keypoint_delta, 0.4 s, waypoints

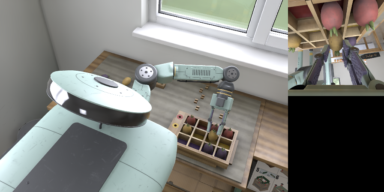R 306 913 720, -26 68 -68, 87 -13 -47, 33. Base. Camera 1014, 0 70 71, 100 0 0

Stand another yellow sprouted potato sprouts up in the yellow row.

R501524500506499496490501504 B500500500
